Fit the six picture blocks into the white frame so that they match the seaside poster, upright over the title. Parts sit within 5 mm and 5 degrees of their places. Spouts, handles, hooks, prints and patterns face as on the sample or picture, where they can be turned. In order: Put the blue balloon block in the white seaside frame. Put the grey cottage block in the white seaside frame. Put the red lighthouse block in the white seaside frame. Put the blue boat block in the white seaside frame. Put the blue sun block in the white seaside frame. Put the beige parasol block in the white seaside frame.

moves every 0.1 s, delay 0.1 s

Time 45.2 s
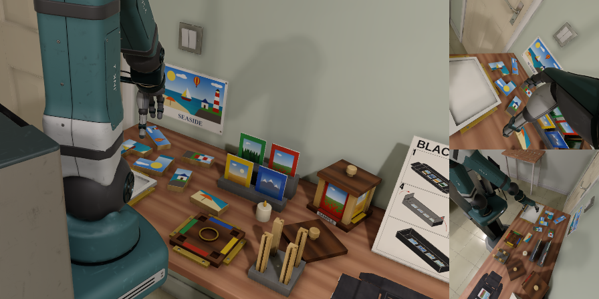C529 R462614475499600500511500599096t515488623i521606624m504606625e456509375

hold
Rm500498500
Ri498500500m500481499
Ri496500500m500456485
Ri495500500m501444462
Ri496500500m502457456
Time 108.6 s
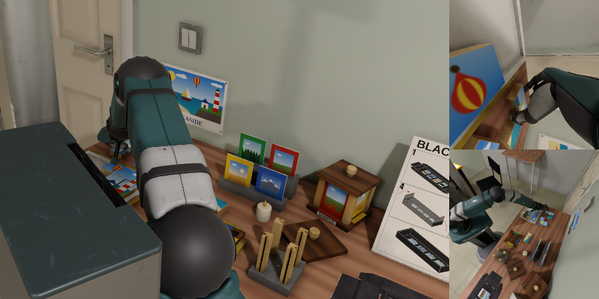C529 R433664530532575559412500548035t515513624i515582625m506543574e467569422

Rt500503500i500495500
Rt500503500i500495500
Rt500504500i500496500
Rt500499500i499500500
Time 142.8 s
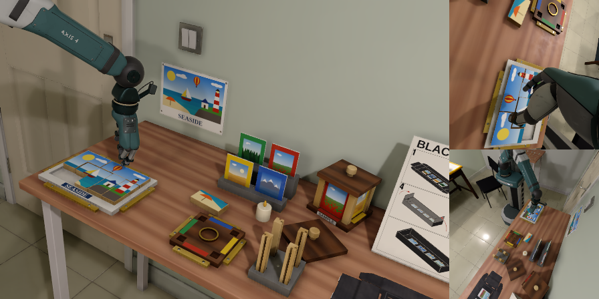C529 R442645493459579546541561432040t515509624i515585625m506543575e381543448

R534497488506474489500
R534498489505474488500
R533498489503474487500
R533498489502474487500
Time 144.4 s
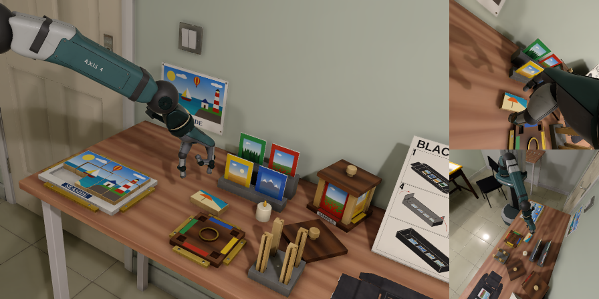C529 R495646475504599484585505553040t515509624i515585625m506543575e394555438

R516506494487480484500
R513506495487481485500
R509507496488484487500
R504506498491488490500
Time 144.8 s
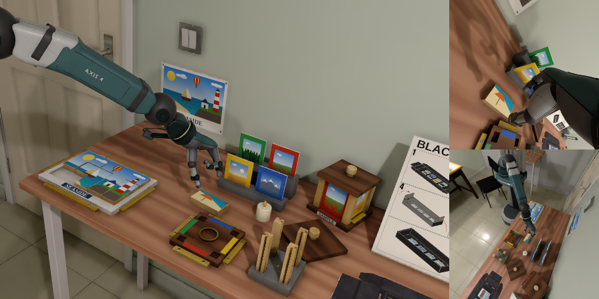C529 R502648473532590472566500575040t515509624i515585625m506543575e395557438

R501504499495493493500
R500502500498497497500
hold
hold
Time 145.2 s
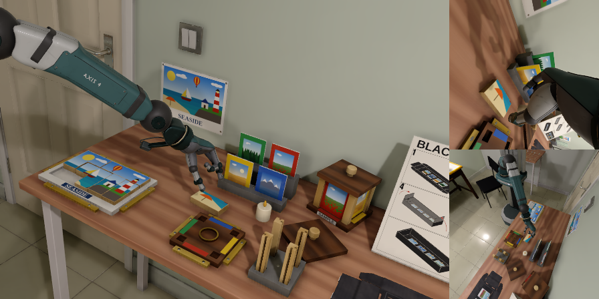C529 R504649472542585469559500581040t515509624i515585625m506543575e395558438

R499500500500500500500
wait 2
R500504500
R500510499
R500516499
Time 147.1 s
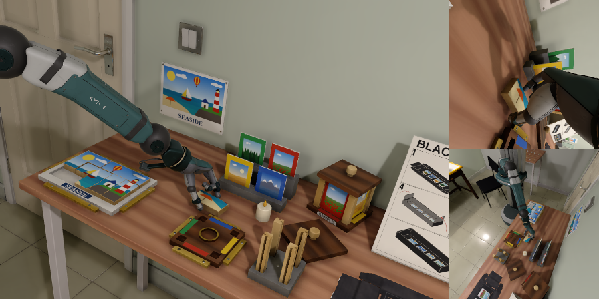C529 R503664472542585469559500581040t515509624i515585625m506543575e399567440

Rt500505500i500495500
Rt500504500i500495500
Rt500503500i500495500
Rt500503500i500495500
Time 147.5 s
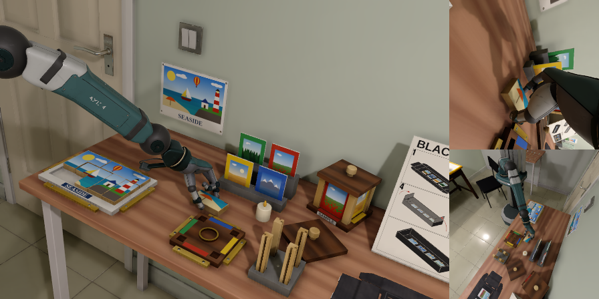C529 R503664472542585469559500581031t515515624i515578625m506543575e399567440

Rt500504500i500495500
Rt500499500i499500500
Rt500504499i500496499m500500499
Rt501509499i501491499m500500497
Rt501514498i502487498
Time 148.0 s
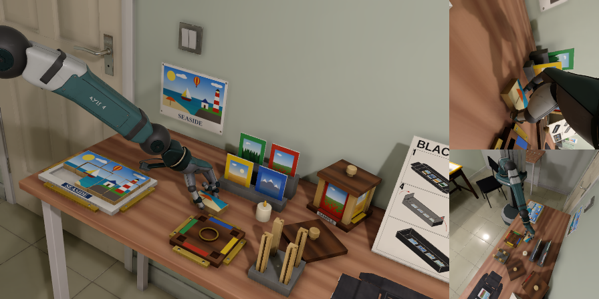C529 R503664472542585469559500581028t515516624i515575625m506543574e399567440

Rm500500497
R500500500501501501500t501514498i501486498m500500497
R501500500502503503500m500500497
R503499501504506506500m500500497
R506499503507510509500m500500497
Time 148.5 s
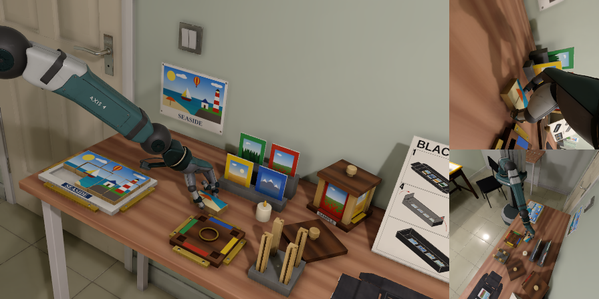C529 R503664472540587470561500579027t515517624i515574626m506543570e399567440

R509499506510513510500
R511499509511515510500m500500497
R512499509512516510500
R510499507512517509500i502487497m500500497
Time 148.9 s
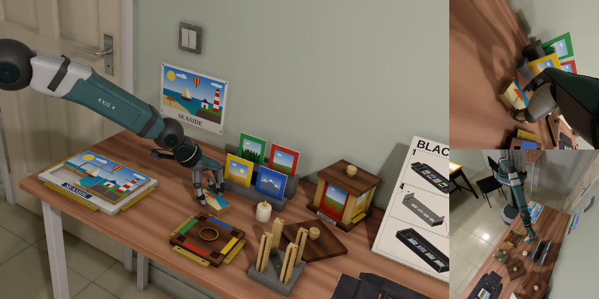C529 R506664475522594476574500567027t515517624i515574626m506544567e401574440

R507500504512517508500
R504500501512518507500
R502500499512518506500m500501499
R501500498512518504500
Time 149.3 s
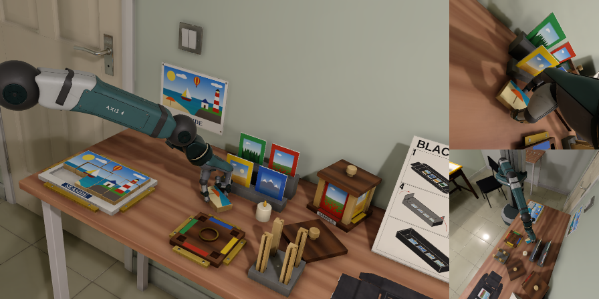C529 R509664477505599489589500546027t515517624i515574625m506544564e403584440

R500500498511516503500
R500500499509513503500
R500497500506508502500
R500491500
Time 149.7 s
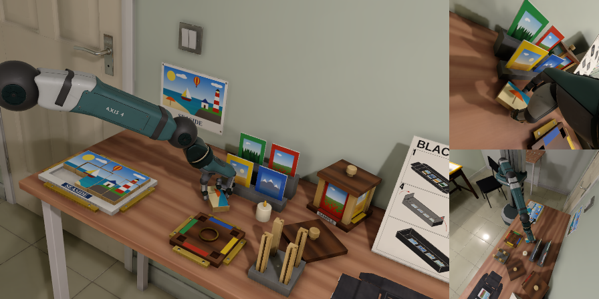C529 R509664477499600503597500526027t515517624i516574625m506544563e403583439

R493483501500499499500
R481476503499497499500
R468475505498494499500
R457479505496492499500
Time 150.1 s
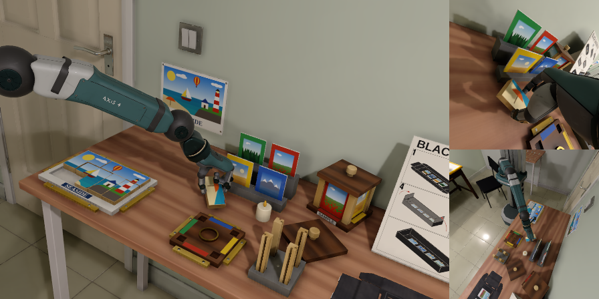C529 R506658477499600506597499523027t515517624i516574625m506544563e401573439

R451486505496491499500
R448489506496490499500
R447492508496490499500
R448494507496490499500
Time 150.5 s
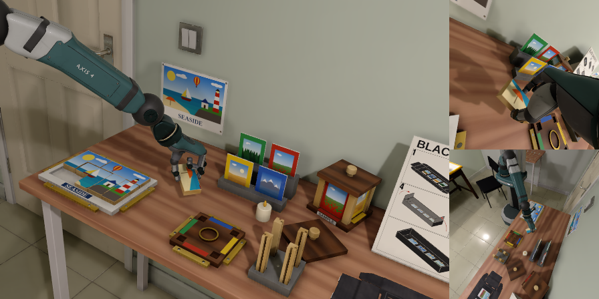C529 R486651479502600501594498535027t515517624i516574625m506544563e391550439

R448496507496489498500
R447496507496489498500
R447497508496488499500
R447498508495488499500
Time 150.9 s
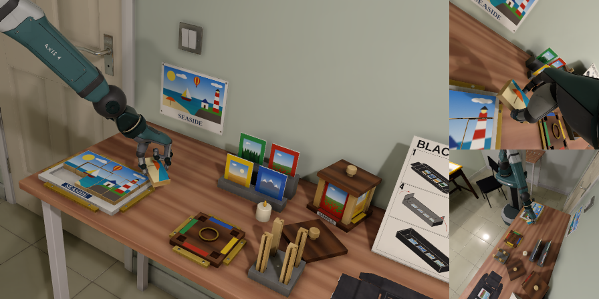C529 R464649481506600496587497549027t515517624i516574625m506544563e379536439

R448499508496488498500
R447500508496488498500
R447501508496487498500
R447502508496487498500
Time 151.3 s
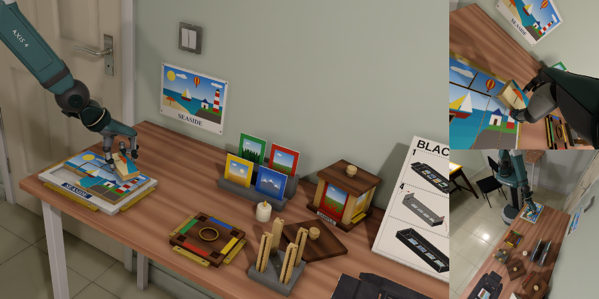C529 R442648484510599491577498564027t515517624i516574625m506544563e368528440

R447503507496486498500
R446504507496486498500
R449507508497486498500
R453509507497487498500
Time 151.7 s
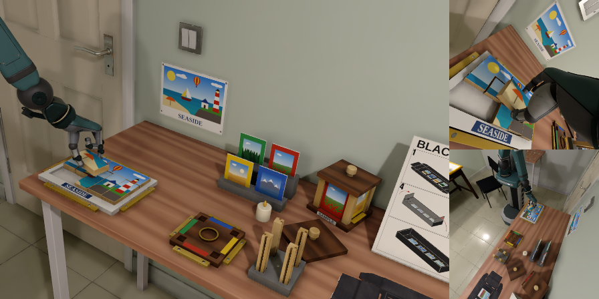C529 R422649486516598488564499576027t515517624i516574625m506544563e359522440

R465511506498490498500
R481513504499494499500
R492511502
R498505501
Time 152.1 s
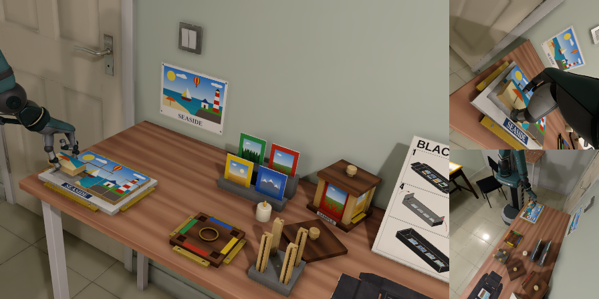C529 R405654488522597488550500587027t515517624i516574625m506544563e356522443

hold
hold
R498503500501501500500
R497507499502501499500
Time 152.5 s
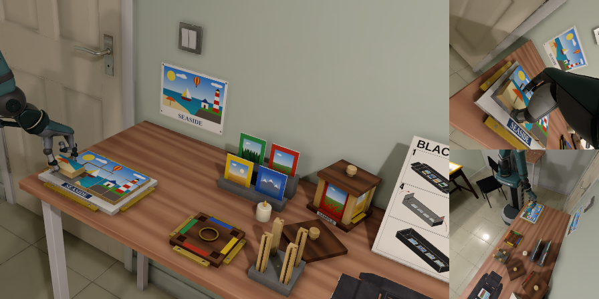C529 R405655488521597488550500587027t515517624i516574625m506544563e356522444

R497510499
R499511499
R502507500
R504502502
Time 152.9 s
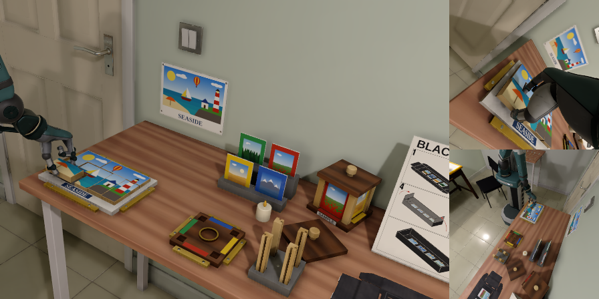C529 R404659488522597489551498586027t515517624i516574625m506544563e359525446

R504500502
R503500501501500499500
R500501499505500494500
R497502497509500490500
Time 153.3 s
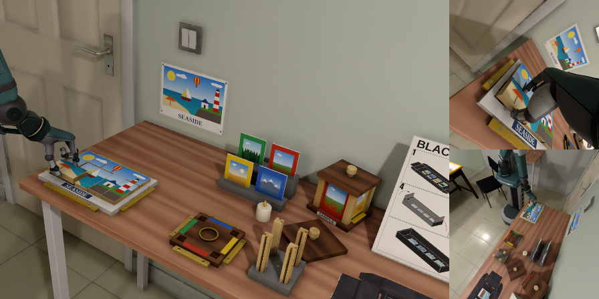C529 R405660488523597490551497586027t515517624i516573625m506544563e360526447

R496502496509500490500
R497502496507500492500
R498501498504500495500
hold
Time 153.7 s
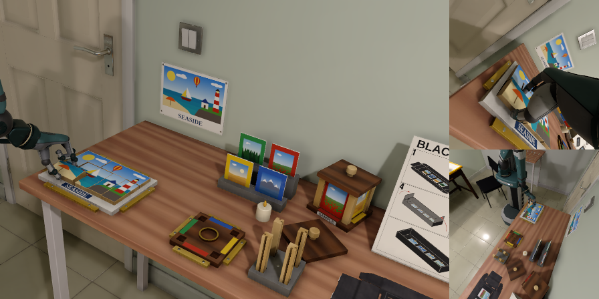C529 R405660487535594501549480585027t515517624i516574625m506544563e363529450

hold
hold
R500501500t500507499i500493499
Rt500499500i500499500
Rt500498500i500502500
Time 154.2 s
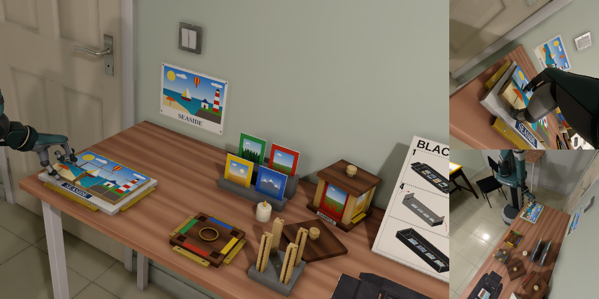C529 R404661487537593502549479585027t515517624i515574625m506544563e364530450

R500499500t500495500i500504500
R500494500t500489500i500511500m500499503
R500487500t500478499i500521499m500500506
R499477500t500484500i500517500m500498507
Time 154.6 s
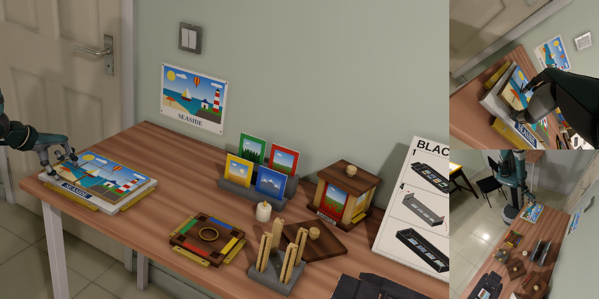C529 R404660487537593502549479585032t515514624i515577625m506544563e363529450

R499467500t500491500i500509500m500500506
R500458500t500499500m500500505
R500453500t500501500m500501504
R500454499t500501500
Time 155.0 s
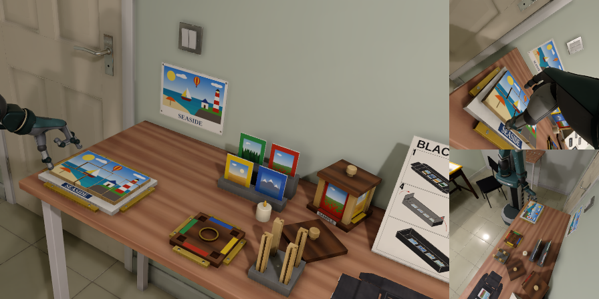C529 R404646488537593502549479585057t515497624i515595626m506543571e353519440

R500459499
R500472500
R500485501
R501494501
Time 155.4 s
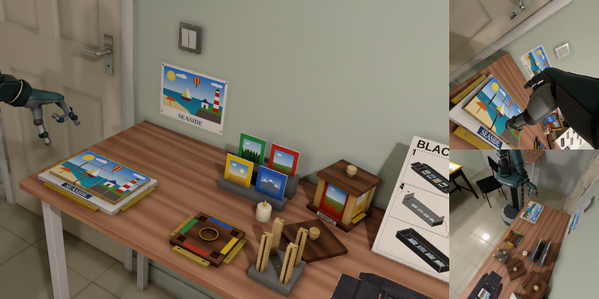C529 R404630487537593502549479585056t515498624i515595626m506544574e339512428

R501498500
hold
hold
hold
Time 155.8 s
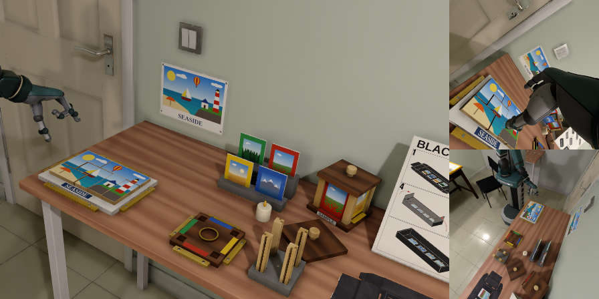C529 R405628487537593502549479585056t515498624i515595626m506544574e337511427

hold
hold
hold
hold
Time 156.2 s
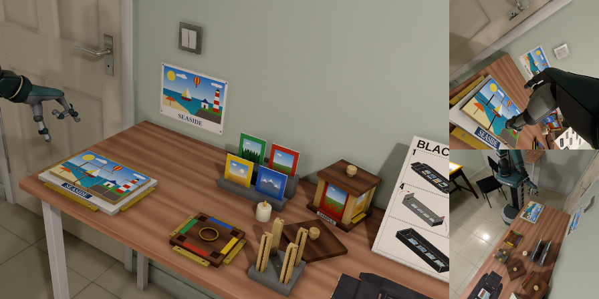C529 R405628487537593502549479585056t515498624i515595626m506544574e337511427

hold
hold
hold
hold
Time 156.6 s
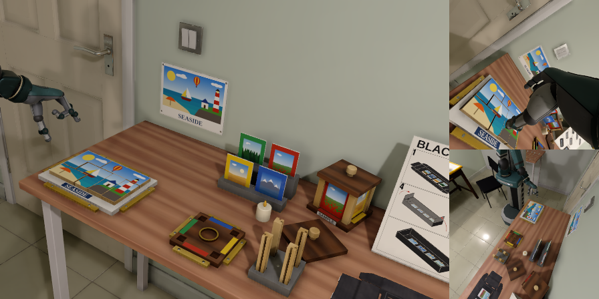C529 R405628487537593502549479585056t515498624i515595626m506544574e337511427

done
